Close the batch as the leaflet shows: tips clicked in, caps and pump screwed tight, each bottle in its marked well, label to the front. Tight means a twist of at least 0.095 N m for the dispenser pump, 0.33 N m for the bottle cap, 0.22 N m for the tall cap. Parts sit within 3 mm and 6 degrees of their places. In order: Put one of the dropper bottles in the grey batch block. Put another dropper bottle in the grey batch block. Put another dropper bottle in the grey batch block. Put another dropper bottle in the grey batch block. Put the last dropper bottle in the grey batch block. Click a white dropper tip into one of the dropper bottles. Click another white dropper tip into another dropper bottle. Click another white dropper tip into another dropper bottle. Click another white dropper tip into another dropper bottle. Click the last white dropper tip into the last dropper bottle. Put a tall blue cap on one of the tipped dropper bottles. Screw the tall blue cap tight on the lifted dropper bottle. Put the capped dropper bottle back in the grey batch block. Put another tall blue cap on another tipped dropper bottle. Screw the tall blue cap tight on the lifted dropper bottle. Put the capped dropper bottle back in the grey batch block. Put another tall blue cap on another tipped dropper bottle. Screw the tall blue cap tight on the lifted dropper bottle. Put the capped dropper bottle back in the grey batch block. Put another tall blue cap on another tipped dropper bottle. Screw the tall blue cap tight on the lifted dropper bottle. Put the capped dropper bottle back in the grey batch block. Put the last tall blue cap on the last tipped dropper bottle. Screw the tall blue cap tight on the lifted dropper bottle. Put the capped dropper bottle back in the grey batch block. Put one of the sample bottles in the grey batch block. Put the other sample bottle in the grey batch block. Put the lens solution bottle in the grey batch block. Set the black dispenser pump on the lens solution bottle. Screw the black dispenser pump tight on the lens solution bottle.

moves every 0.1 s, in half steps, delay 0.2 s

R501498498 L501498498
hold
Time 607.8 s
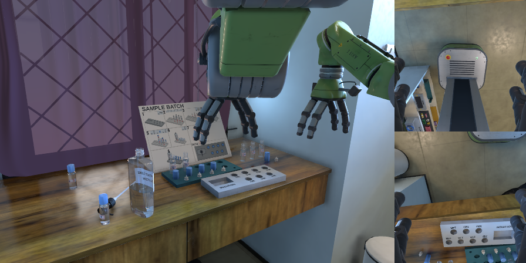C514 R589545442500600500410500456126t518426647i518574647m482574647r482426647e599508370 L514542415500600500590500544126t518574647i518426647m482426647r482574647e511497340

Re499510502 L499500497e500498500
Le501498498
R499500497
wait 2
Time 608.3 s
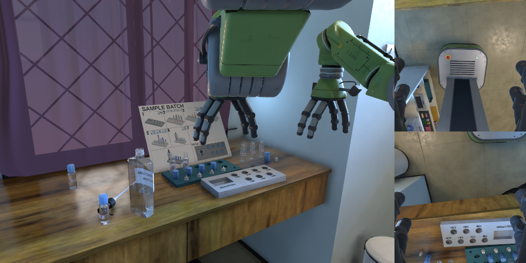C514 R589545443500600500410500456126t518426647i518574647m482574647r482426647e599509371 L514542415500600500590500544126t518574647i518426647m482426647r482574647e511497340

hold
B501498500
B506493501
B513485502
B520475502
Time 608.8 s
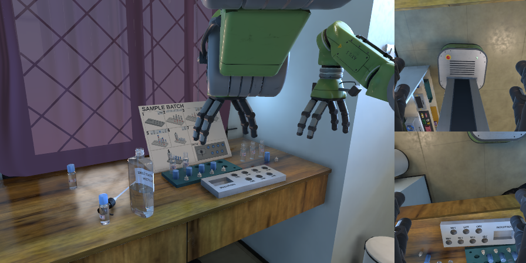C514 R589545443500600500410500456126t518426647i518574647m482574647r482426647e599509371 L514542415500600500590500544126t518574647i518426647m482426647r482574647e511497340

B527467503
B533460504
B538454505
B541450505
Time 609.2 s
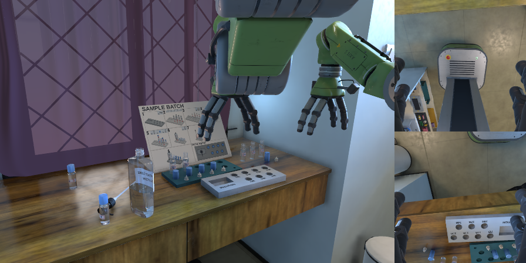C514 R593545452500600501411500455126t518426647i518574647m482574647r482426647e603509382 L518542424500600500589500545126t518574647i518426647m482426647r482574647e516497351

B543448505
B544447505
B543447505
B541450505
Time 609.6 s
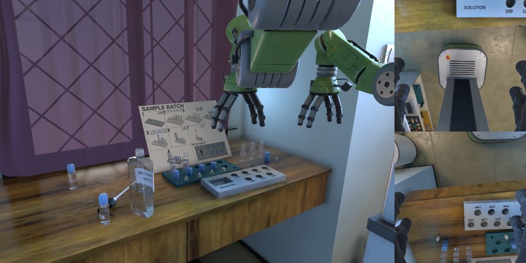C514 R602545478500600500411500454126t518426647i518574647m482574647r482426647e613509407 L528542449500600500589500546126t518574647i518426647m482426647r482574647e526497374

B538453505
B534458504
B529465503
B523473502
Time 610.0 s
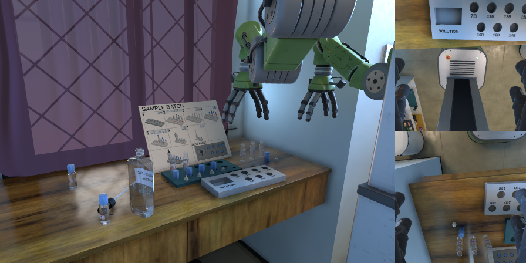C514 R611546504500600500412500453126t518426647i518574647m482574647r482426647e623509432 L538542474500600499588500547126t518574647i518426647m482426647r482574647e537497398

B516481502
B508490501
hold
hold
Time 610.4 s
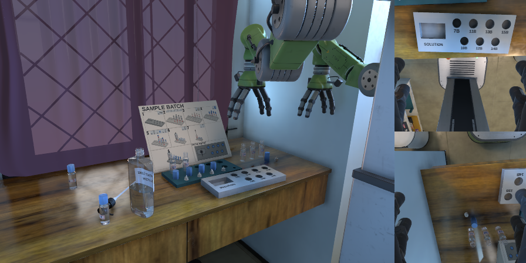C514 R617546519500600500412500452126t518426647i518574647m482574647r482426647e629509447 L543542488500600499588500548126t518574647i518426647m482426647r482574647e543497412

hold
hold
hold
hold
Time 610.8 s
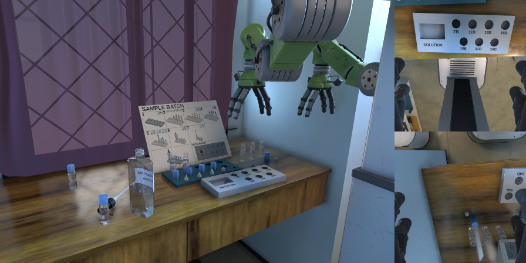C514 R616545518500600500412500452126t518426647i518574647m482574647r482426647e629509448 L543542487500600500588500548126t518574647i518426647m482426647r482574647e543497413

hold
hold
hold
hold
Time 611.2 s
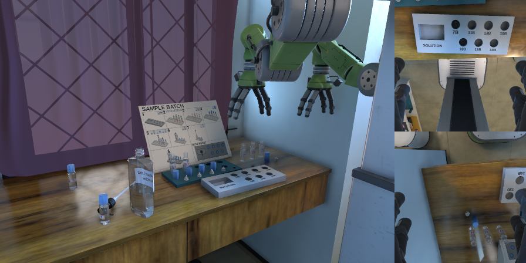C514 R617546520500600500412500452126t518426647i518574647m482574647r482426647e629509448 L543542489500600500588500548126t518574647i518426647m482426647r482574647e543497413

L499498497
R500498500e499500502 Le499502502
Re501504503 Le501506503
R501500498e501506503 Le501510503
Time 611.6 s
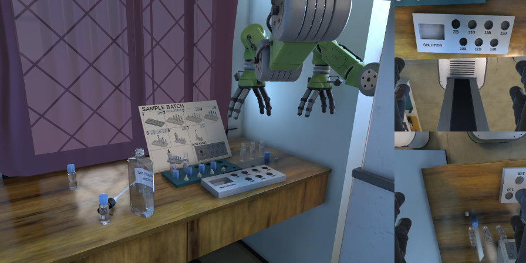C514 R616545519500600500412500452126t518426647i518574647m482574647r482426647e629509448 L543542488500600500588500548126t518574647i518426647m482426647r482574647e543497413

Re501506503 L501500498e501508503
Le500502500
hold
hold
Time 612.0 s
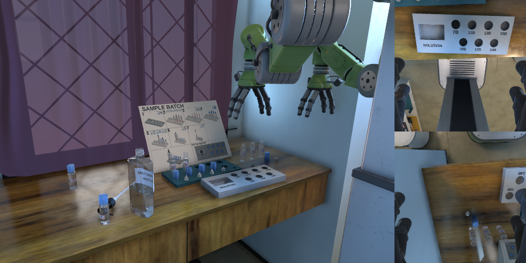C514 R617546519500600500412500452126t518426647i518574647m482574647r482426647e629510448 L543542488500600500588500548126t518574647i518426647m482426647r482574647e543498414

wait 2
E501502
E504510
E506517
E506517
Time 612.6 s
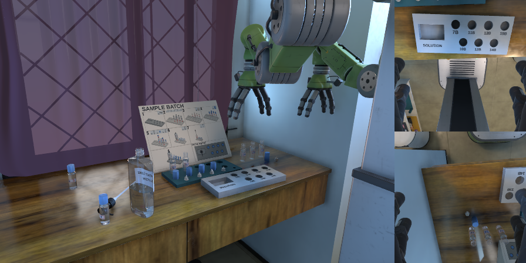C514 R617545519500600500412500452126t518426647i518574647m482574647r482426647e629510448 L543542488500600500588500548126t518574647i518426647m482426647r482574647e543498414

hold
hold
hold
hold
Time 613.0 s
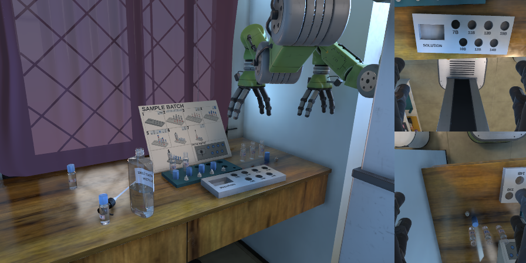C514 R617545519500600500412500452126t518426647i518574647m482574647r482426647e629510448 L543542488500600500588500548126t518574647i518426647m482426647r482574647e543498414

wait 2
R503522499504486505500t500502500i500499500m500499500r500501500 L479510500500502500500t500498500i500502500m500502500r500498500
R506552501509472509500t500507500i500493500m500493500r500507500 L456524506500504500500t500493500i500507500m500507500r500493500
R511582506515456515500t500512500i500488500m500488500r500512500e503552465 L432538513500506500500t500488500i500512500m500512500r500488500e495506504
R512598507518446517500t500511500i500489500m500489500r500511500 L416546521500510500500t500489500i500511500m500511500r500489500
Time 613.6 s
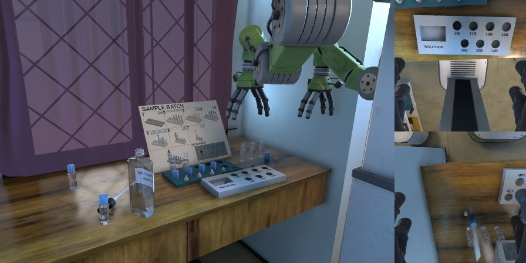C514 R617549519498600502416499446126t518427647i518573647m482573647r482427647e629512448 L541544489500600500588500547126t518573647i518427647m482427647r482573647e543499414

R507590504519452515500t500509499i500490499m500490499r500510499 L407552520500510500500t500491500i500511500m500511500r500489500
R504564502517466511500t500506500i500489500m500489500r500511500 L405552520502510501500t500494500i500511500m500511500r500489500
R501536498511482506500t500505500i500489500m500489500r500511500 L405554520504510502500t500495500i500511500m500511500r500489500
Rt500505500i500488500m500488500r500512500 L405552520504510502500t500495500i500511500m500511500r500489500
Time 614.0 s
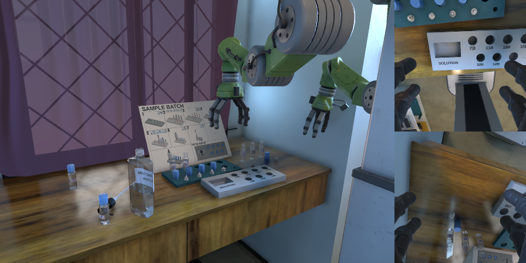C514 R618567521485598510438498421102t518441647i518559647m482559647r482441647e630521441 L523554493501600499591500542102t518559647i518441647m482441647r482559647e539500418

Rt500506500i500489500m500489500r500511500 L405552520502510501500t500494500i500511500m500511500r500489500
Rt500508500i500489500m500489500r500511500 L405552520501510503500t500492500i500511500m500511500r500489500
Rt500508500i500488500m500488500r500512500 L405552521503510504500t500492500i500512500m500512500r500488500
Rt500509500i500488500m500488500r500512500 L405552520504510502500t500491500i500512500m500512500r500488500
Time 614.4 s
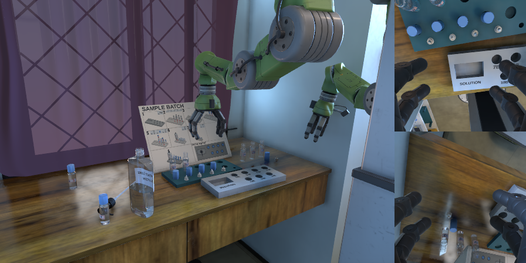C514 R618570521483598512442500418081t518448647i518545647m482545647r482455647e629522438 L504565497501600499594499535082t518552647i518455647m482455647r482545647e533503425

Rt500509500i500495500m500495500r500505500 L405552520504510502500t500491500i500512500m500512500r500488500
Rt500509500i500495500m500495500r500505500 L410548520502510501500t500491500i500512500m500512500r500488500
Rt500511500i500498500m500498500r500502500 L425540517501508503500t500490500i500505500m500505500r500495500
Rt500509498i500483496m500483496r500517496 L443528513503506504500t500488500i500505500m500505500r500495500
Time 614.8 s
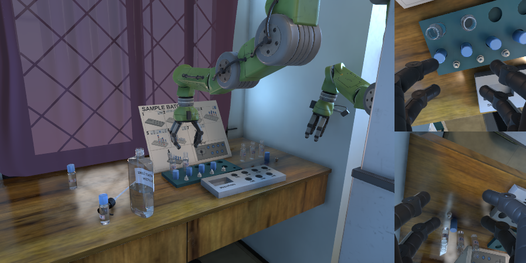C514 R618570521483598512442500418059t518459647i518534647m482534647r482466647e629522438 L484577501501600499596499528057t518541647i518468647m482468647r482532647e523503434

Rt500501500i500499500m500499500r500501500 L469516506t500488500
Rt500503500i500497500m500497500r500503500 Lt500490497i500518495m500518495r500482495
Rt500500501i500507502m500507502r500493502 Lt500498500i500501500m500501500r500499500
L502496496t500499500
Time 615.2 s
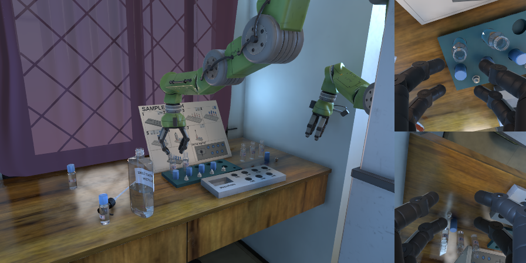C514 R618570521483598512442500418043t518467646i518526646m482526646r482474646e629522438 L474582504500600499597500525037t518528647i518474647m482474647r482526647e515502441

Ri500504500m500504500r500496500
L500502500
L498518504
L498534504
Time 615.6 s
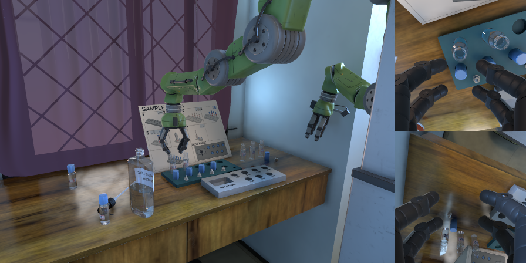C514 R618570521483598512442500418048t518468647i518531647m482531647r482469647e629522438 L474582503500600500597500525034t518525646i518476647m482476647r482524647e516502441

L499538502
L501532498
L501518498
L501506498
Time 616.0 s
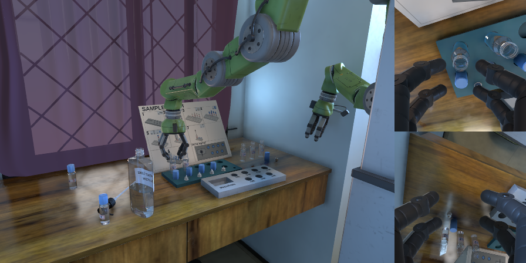C514 R618570521483598512442500418048t518468647i518532647m482532647r482468647e629522438 L473589504500600500597500525034t518525646i518475647m482475647r482525647e514503443

hold
Lt500498500i500503500m500503500r500497500
Lt500492500i500509500m500509500r500491500
Lt500493500i500506499m500506499r500494499
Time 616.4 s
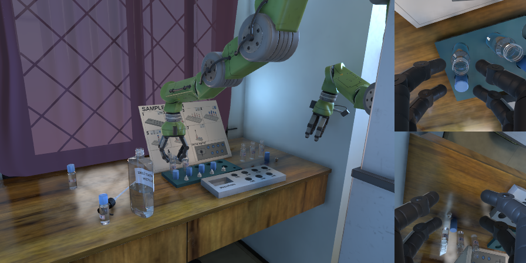C514 R618570521483598512442500418048t518468647i518532647m482532647r482468647e629522438 L473590504500600500597500525034t518525646i518475647m482475647r482525647e514503443

Lt500496499i500507498m500507498r500493498
Lt500499500i500502500m500502500r500498500
Lt500496501i500504501m500504501r500496501
Lt500497501i500503501m500503501r500497501
Lt500496500
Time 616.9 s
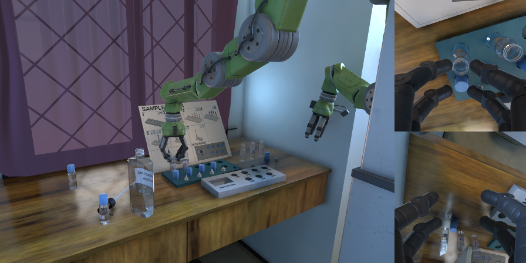C514 R618570521483598512442500418048t518468647i518532647m482532647r482468647e629522438 L473590504500600500597500525019t518518646i518483646m482483646r482517646e514503443

Lt500496498i500506498m500506498r500494498
Lt500493497i500511496m500510496r500490496
L501496498t500491496i500514494m500512495r500488495
L501482498
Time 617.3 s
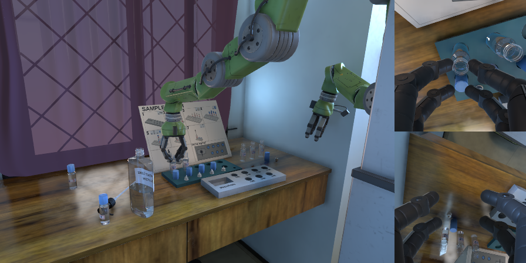C514 R618570521483598512442500418048t518468647i518532647m482532647r482468647e629522438 L473590504500600500597500525014t518515647i518485647m482486646r482513646e514503443

L502462496t500491497i500513495m500506498r500494498
L508436493t500492497m500505498r500495498
L521418486
L548422474t500493497i500511496m500503499r500497499
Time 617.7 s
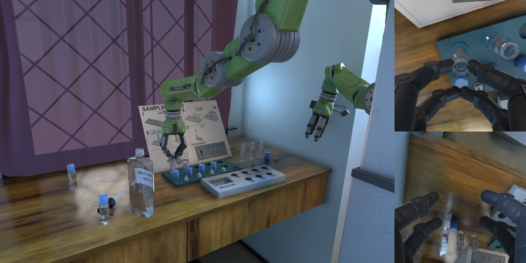C514 R618570521483598512442500418048t518468647i518532647m482532647r482468647e629522438 L473587504500600500597500525012t518514646i518486646m482494644r482506644e515503442

L575442458t500494498i500509497m500502500r500498500
L595474449m500501500r500499500
L604496447t500495498i500508497
L608512447i500507498m500500499r500500499
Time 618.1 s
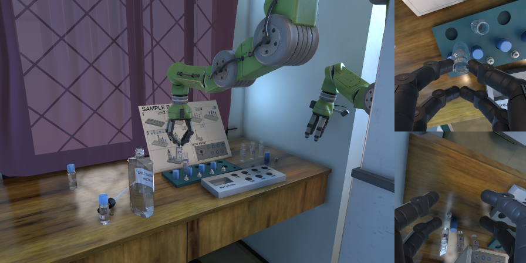C514 R618570521483598512442500418048t518468647i518532647m482532647r482468647e629522438 L482572499499600501597501525012t518514646i518486646m482493644r482507644e523503433

L610516452t500496499i500506498m500499500r500501500
L613518463t500497499i500505499m500498501r500502501
L617516472t500496498i500507497m500500501r500500501
L619516485m500501500r500499500
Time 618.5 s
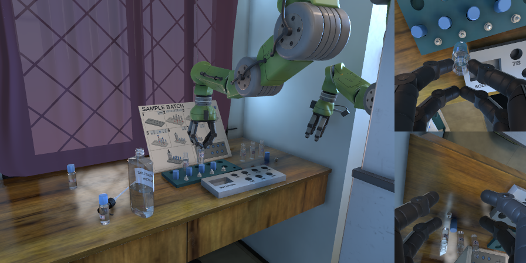C514 R618570521483598512442500418048t518468647i518532647m482532647r482468647e629522438 L504573489499600501597501525013t518515646i518486647m482493644r482507644e535507418

L621516495t500496499i500506498m500500499r500500499
L620516505
L619514512t500494498i500508497m500502499r500498499
L618514518t500493498i500509497m500503499r500497499
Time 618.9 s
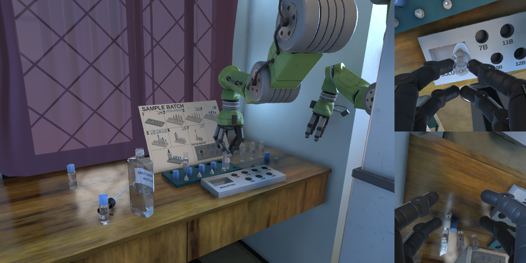C514 R618570521483598512442500418048t518468647i518532647m482532647r482468647e629522438 L528576486499600500597501525013t518515646i518486646m482492645r482508645e541509410

L611516517
L584520513t500494498r500498500
L551522507t500495498i500507497m500500501r500500501
L522516501t500497499i500506498m500499501r500501501
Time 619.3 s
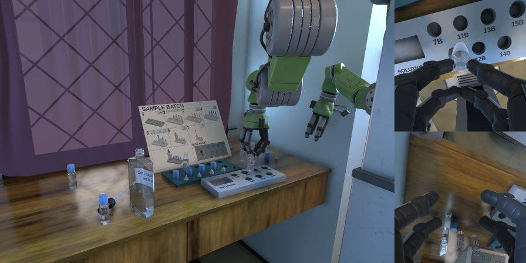C514 R618570521483598512442500418048t518468647i518532647m482532647r482468647e629522438 L552579490499600500597501525013t518514647i518486647m482493644r482507644e544511414

Li500505499m500498501r500502501
L501500498t500498499i500504499m500498501r500503501
Lm500497501
hold
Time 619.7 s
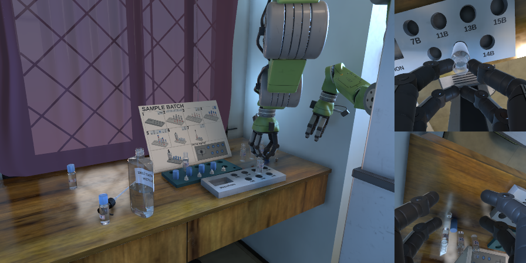C514 R618570521483598512442500418048t518468647i518532647m482532647r482468647e629522438 L559582491499600500597501525013t518515647i518486647m482492645r482508645e546512416

Li500503499r500502500
Lt500498499
Lm500499500
L499498497t500497499i500504499
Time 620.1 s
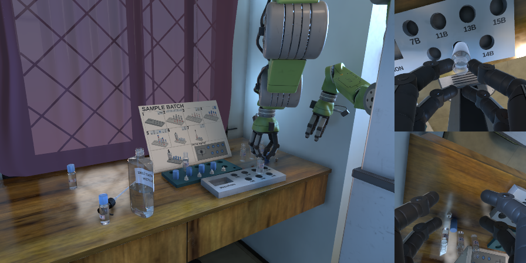C514 R618570521483598512442500418048t518468647i518532647m482532647r482468647e629522438 L559582491500600500597500525014t518515647i518485647m482490646r482510646e546512416

L499500497t500494498i500508497m500504498r500496498
L500510496499500502500t500493497i500510496m500506497r500493497
L500522496498500504500t500493498m500506498
L499528497r500496499
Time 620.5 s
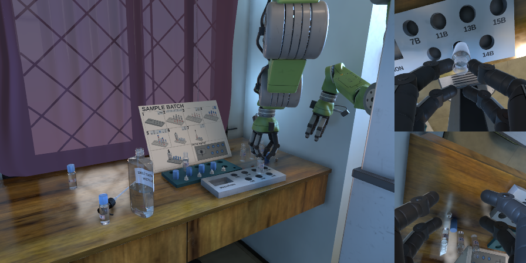C514 R618570521483598512442500418048t518468647i518532647m482532647r482468647e629522438 L559582491500600500597500525013t518515647i518486647m482489646r482511645e546512416

L500526500t500494498
L500518496t500495498i500509497m500501500r500499500
Lt500496498i500507497m500499500r500501500
Lt500497499i500505498m500498501r500502501
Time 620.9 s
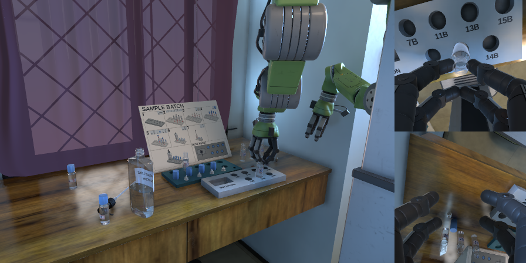C514 R618570521483598512442500418048t518468647i518532647m482532647r482468647e629522438 L559588491498600499597502525013t518514647i518486647m482493644r482507644e546514417

Lt500497499m500498501r500503501
Lr500502501
hold
Li500504499
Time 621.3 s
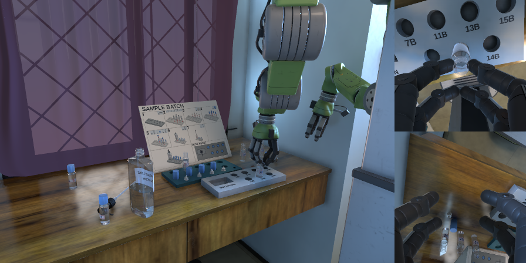C514 R618570521483598512442500418048t518468647i518532647m482532647r482468647e629522438 L559589491498600499597502525013t518515647i518486647m482492645r482508645e546514416

L499498497m500499500
Lt500497499
Lr500501500
Lm500499500
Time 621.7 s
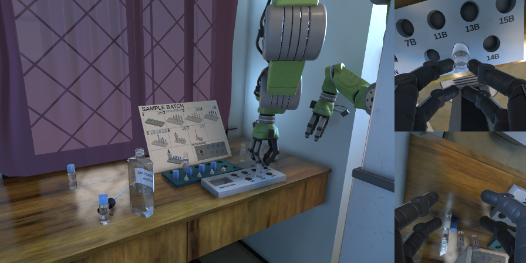C514 R618570521483598512442500418048t518468647i518532647m482532647r482468647e629522438 L559589491498600499597502525014t518515647i518486647m482491645r482510645e546514416

hold
Lt500499499i500502499
Lt500499500i500501500m500501500r500499500
Lt500501500i500499500m500499500r500501500
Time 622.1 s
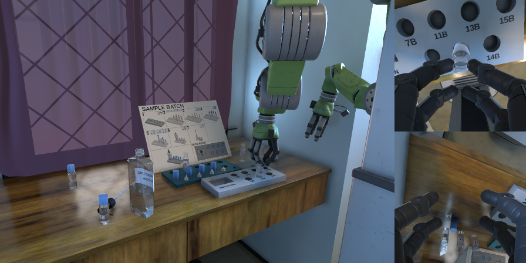C514 R618570521483598512442500418048t518468647i518532647m482532647r482468647e629522438 L559588490498600499597502525014t518515647i518486647m482490645r482510645e546514416

Lt500502500i500498500m500498500r500502500
Lt500503500i500497500m500497500r500503500
Lt500503500i500497500m500497500r500503500
Lt500508500i500492500m500489501r500510501
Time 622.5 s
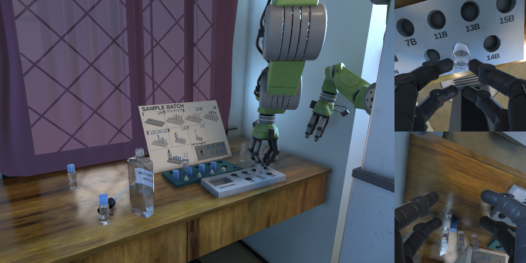C514 R618570521483598512442500418048t518468647i518532647m482532647r482468647e629522438 L559588490498600499597502525016t518517647i518484647m482489645r482511645e546514416

Li500492500m500488501r500511501
Lr500510501
hold
Lr500503500
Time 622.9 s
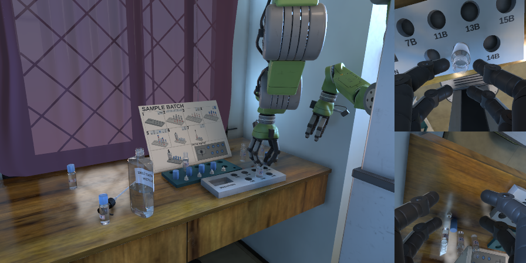C514 R618570521483598512442500418048t518468647i518532647m482532647r482468647e629522438 L559588490498600499597502525030t518524647i518478647m482481646r482519646e546514416

Lm500499500
Lm500499500r500501500
hold
hold
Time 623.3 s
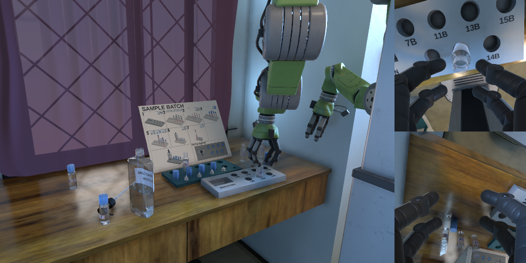C514 R618570521483598512442500418048t518468647i518532647m482532647r482468647e629522438 L559588490498600499597502525035t518525647i518475647m482476646r482524646e546514416

hold
L499490497
L501474498
L490466501
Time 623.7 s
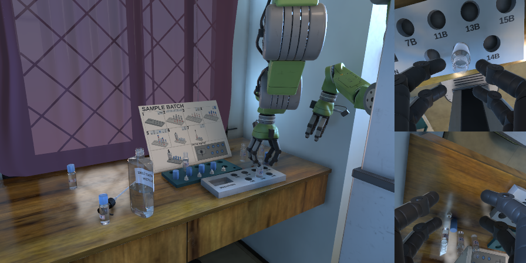C514 R618570521483598512442500418048t518468647i518532647m482532647r482468647e629522438 L559588490498600499597502525035t518525647i518475647m482475646r482525646e546514416

L468468508
L439478517
L409490526
L390498532
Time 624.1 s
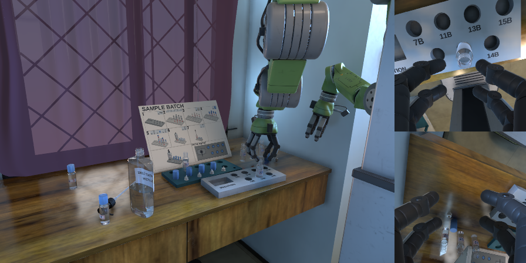C514 R618570521483598512442500418048t518468647i518532647m482532647r482468647e629522438 L556583491498600499597502525035t518525647i518475647m482475647r482525646e545512416

L384500533500498500500
L384498533
L384498533502498501500
L385498531
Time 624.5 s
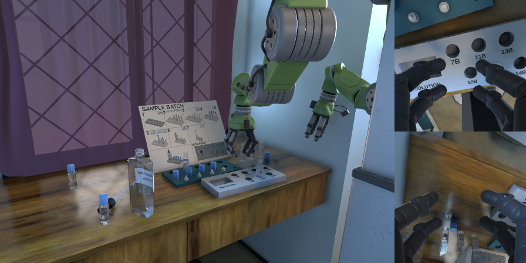C514 R618570521483598512442500418048t518468647i518532647m482532647r482468647e629522438 L535582497499600499597501525035t518525647i518475647m482475647r482525646e541511422

L385498531502500501500
L384498533
L384498533502498501500
L395498530
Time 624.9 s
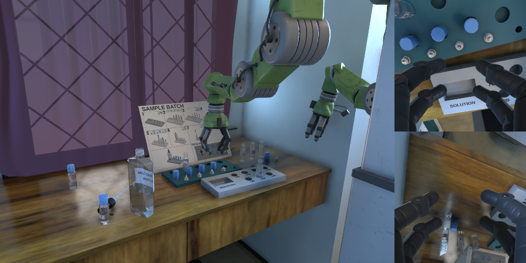C514 R618570521483598512442500418048t518468647i518532647m482532647r482468647e629522438 L511582504500600499597500526035t518525647i518475647m482475647r482525646e533508432

L417498523
L447498514502500501500
L477498506
hold
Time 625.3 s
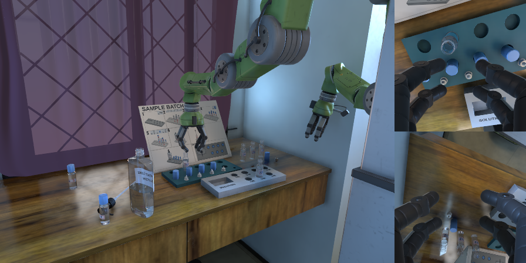C514 R618570521483598512442500418048t518468647i518532647m482532647r482468647e629522438 L489582511500600499596500527035t518525647i518475647m482475647r482525646e522503443

hold
hold
hold
L501518503
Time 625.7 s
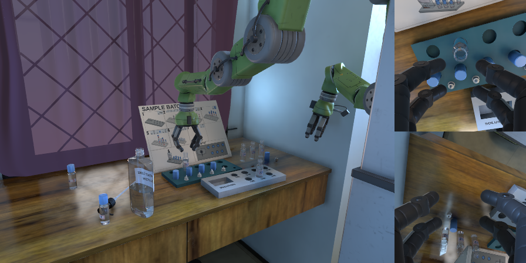C514 R618570521483598512442500418048t518468647i518532647m482532647r482468647e629522438 L486582511500600500596500527035t518525647i518475647m482475647r482525646e520503444

L500534504
L501540503
L500534500
L501520498
